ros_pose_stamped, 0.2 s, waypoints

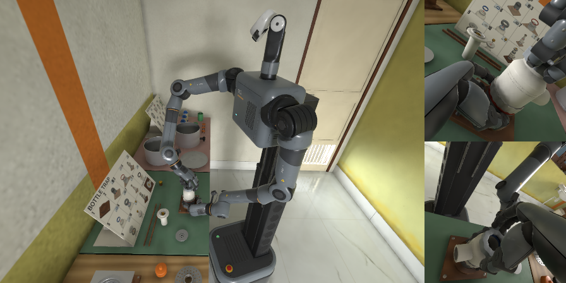R 367 -80 156, 0 0 -100, -74 67 0, 64, tips 17 6 124, 27 86 125, 6 86 125, -13 40 67. L 366 -67 42, 16 -91 -37, -97 -22 12, 35, tips 17 -12 124, 27 -82 125, 6 -45 64, -14 -43 57. Base. Camera 501 663 930, -28 -79 -54, -95 30 4
right_pose: {position: {x: 0.3674, y: -0.0801, z: 0.1559}, orientation: {x: -0.405, y: 0.914, z: 0.002, w: 0.000}}
right_gripper: {position: 0.0635}
right_thumb: {thumb_x: 0.0170, thumb_y: 0.0064, thumb_z: 0.1238}
right_index: {index_x: 0.0272, index_y: 0.0865, index_z: 0.1250}
right_middle: {middle_x: 0.0056, middle_y: 0.0863, middle_z: 0.1249}
right_ring: {ring_x: -0.0131, ring_y: 0.0402, ring_z: 0.0666}
left_pose: {position: {x: 0.3660, y: -0.0667, z: 0.0417}, orientation: {x: 0.669, y: -0.490, z: 0.405, w: 0.386}}
left_gripper: {position: 0.0347}
left_thumb: {thumb_x: 0.0165, thumb_y: -0.0120, thumb_z: 0.1237}
left_index: {index_x: 0.0267, index_y: -0.0817, index_z: 0.1250}
left_middle: {middle_x: 0.0056, middle_y: -0.0448, middle_z: 0.0636}
left_ring: {ring_x: -0.0135, ring_y: -0.0427, ring_z: 0.0566}
base: {forward: 0.0000, left: 0.0000, turn_left: 0.000}

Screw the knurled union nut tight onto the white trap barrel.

right_pose: {position: {x: 0.3680, y: -0.0789, z: 0.1568}, orientation: {x: -0.607, y: 0.794, z: 0.002, w: -0.005}}
right_gripper: {position: 0.0638}
right_thumb: {thumb_x: 0.0166, thumb_y: 0.0060, thumb_z: 0.1238}
right_index: {index_x: 0.0270, index_y: 0.0863, index_z: 0.1250}
right_middle: {middle_x: 0.0056, middle_y: 0.0865, middle_z: 0.1249}
right_ring: {ring_x: -0.0134, ring_y: 0.0409, ring_z: 0.0659}
left_pose: {position: {x: 0.3659, y: -0.0666, z: 0.0418}, orientation: {x: 0.668, y: -0.490, z: 0.405, w: 0.386}}
left_gripper: {position: 0.0195}
left_thumb: {thumb_x: 0.0217, thumb_y: -0.0448, thumb_z: 0.1168}
left_index: {index_x: 0.0237, index_y: -0.0510, index_z: 0.1174}
left_middle: {middle_x: 0.0056, middle_y: -0.0443, middle_z: 0.0642}
left_ring: {ring_x: -0.0134, ring_y: -0.0427, ring_z: 0.0565}
base: {forward: 0.0000, left: -0.0002, turn_left: 0.000}
